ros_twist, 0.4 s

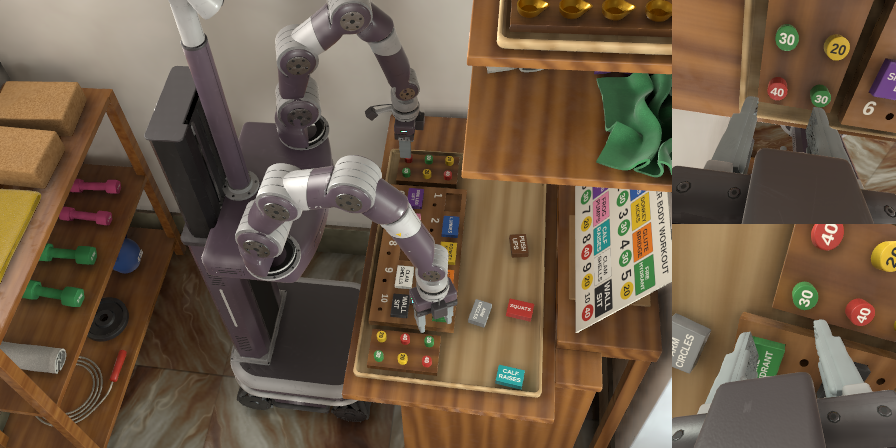R 431 -237 841, 2 -7 -100, -89 -46 1, 54. L 312 256 873, -1 -1 -100, 0 -100 1, 47. Base. Camera 514 -1093 2443, -18 56 -81, 98 17 -10

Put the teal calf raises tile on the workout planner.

right_twist: {linear: {x: 0.213, y: -0.120, z: -0.002}, angular: {x: 0.02, y: -0.01, z: 1.21}}
right_gripper: {position: 0.054}
left_twist: {linear: {x: 0.000, y: 0.000, z: 0.000}, angular: {x: 0.00, y: 0.00, z: 0.00}}
left_gripper: {position: 0.047}
cmd_vel: {linear: {x: 0.000, y: 0.000}, angular: {z: 0.000}}
